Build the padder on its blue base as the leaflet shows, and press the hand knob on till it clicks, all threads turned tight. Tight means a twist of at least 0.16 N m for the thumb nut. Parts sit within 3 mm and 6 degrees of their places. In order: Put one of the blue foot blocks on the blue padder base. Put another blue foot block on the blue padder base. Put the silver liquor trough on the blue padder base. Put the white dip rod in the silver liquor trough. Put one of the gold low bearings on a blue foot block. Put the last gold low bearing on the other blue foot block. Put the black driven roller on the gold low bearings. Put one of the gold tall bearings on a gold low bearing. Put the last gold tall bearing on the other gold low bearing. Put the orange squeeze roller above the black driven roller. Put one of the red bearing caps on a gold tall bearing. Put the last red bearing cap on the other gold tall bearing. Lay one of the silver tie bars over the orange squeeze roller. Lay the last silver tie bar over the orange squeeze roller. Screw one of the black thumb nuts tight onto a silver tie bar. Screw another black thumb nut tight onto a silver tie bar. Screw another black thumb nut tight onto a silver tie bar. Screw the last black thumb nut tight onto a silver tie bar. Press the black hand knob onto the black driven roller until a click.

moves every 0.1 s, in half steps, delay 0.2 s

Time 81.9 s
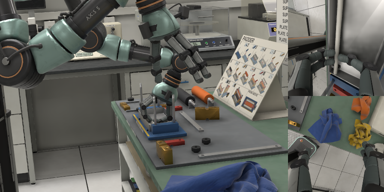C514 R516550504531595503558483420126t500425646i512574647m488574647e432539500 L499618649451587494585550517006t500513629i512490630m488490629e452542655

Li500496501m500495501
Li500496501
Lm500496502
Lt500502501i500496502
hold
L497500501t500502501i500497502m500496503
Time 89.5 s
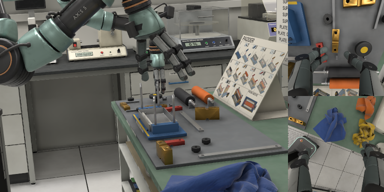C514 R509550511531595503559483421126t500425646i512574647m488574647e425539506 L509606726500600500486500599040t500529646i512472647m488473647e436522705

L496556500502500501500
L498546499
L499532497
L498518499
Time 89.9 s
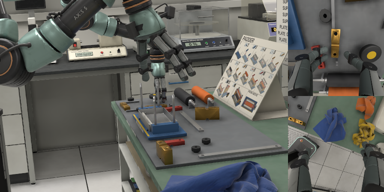C514 R509550511531595503559483421126t500425646i512574647m488574647e425539506 L509618726500600500486500599040t500529646i512472647m488473647e443527698

L498508499
L496502500
hold
hold
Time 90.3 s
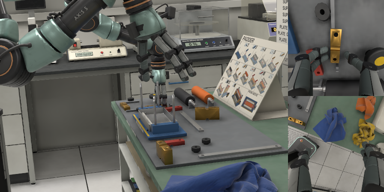C514 R509550510531595503559483421126t500425646i512574647m488574647e425539506 L510622726499600500486500599040t500529646i512472647m488473647e445527697

hold
L502498497t500495500i500504500m500505500
L505498496t500494500i500505500
Li500505500m500505500
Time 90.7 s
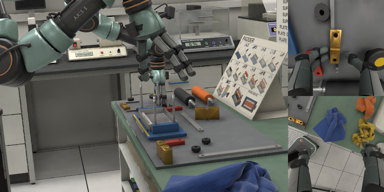C514 R509550510531595503559483421126t500425646i512574647m488574647e425539506 L509622726500600500486499599040t500529646i512472647m488473647e445527697

Lt500494500i500505500m500505500
Lt500494500i500505500m500506500
Lt500494500i500505500
Lt500494500i500505500m500506500
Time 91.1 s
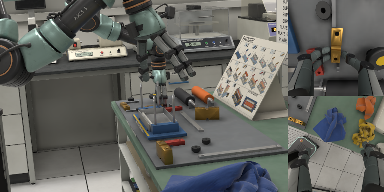C514 R509550510531595503559483421126t500425646i512574647m488574647e425539506 L510622725500600500486500599027t500522646i512478647m488478647e446527696

Lt500500499i500505500m500506500
Lt500494498i500504499m500505499
Lt500483493i500512496m500512495
Lt500473487i500518492m500519491
Lt500471485i500521491m500522490
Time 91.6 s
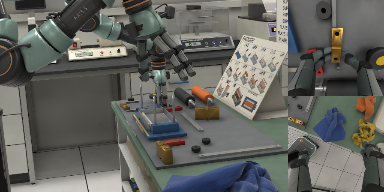C514 R509550510531595503559483421126t500425646i512574647m488574647e425539506 L510622725500600500486500599021t500519646i512482647m488482647e445527696

Li500522490
L498492499
L498470499
L498442499
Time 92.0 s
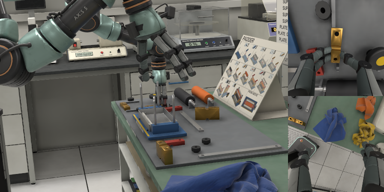C514 R509550510531595503559483421126t500425646i512574647m488574647e425539506 L510622725500600500486500599018t500517645i512482646m488482646e446527696

L497416494
L497400485
L497396469498498499500
L498400455
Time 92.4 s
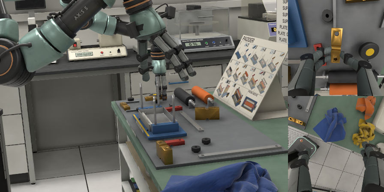C514 R509550511531595503559483421126t500425646i512574647m488574647e425539506 L510610725500600501486499599018t500517645i512482646m488482646e439525702

L497408448
L500414443
L500438427499498502500
L498462409
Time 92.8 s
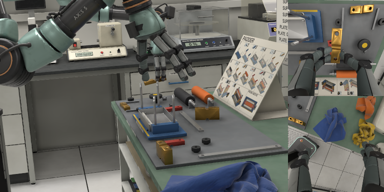C514 R509550511531595503559483421126t500425646i512574647m488574647e425539506 L510590715501600501485499599018t500517645i512482646m488482646e432518711

L499482399t500474487i500518492m500524490
L499492394500498500500
L499496392
L499496394500498500500
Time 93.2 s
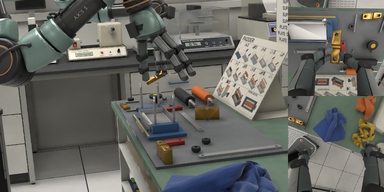C514 R509550511531595503559483421126t500425646i512574647m488574647e425539506 L510583694500600501484499599015t500515644i512485646m488481647e431525704

L498496393
L498496393498498499500
L499498392
L498496396500498500500
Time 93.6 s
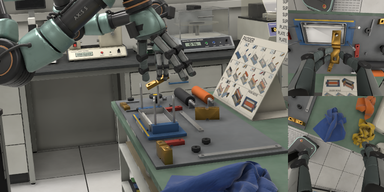C514 R509550510531595503559483421126t500425646i512574647m488574647e425539506 L511583674500600501483499598015t500515644i512485646m488481647e433534691

L498496396499498502500
L498498401499498502500t500476488i500520491m500525489
L498504414500498500500
L498506437
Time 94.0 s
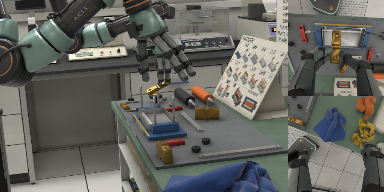C514 R509550510531595503559483421126t500425646i512574647m488574647e425539506 L511583652500600500481500598015t500515644i512485646m488481647e434543667

L498502467
L498498492
hold
hold
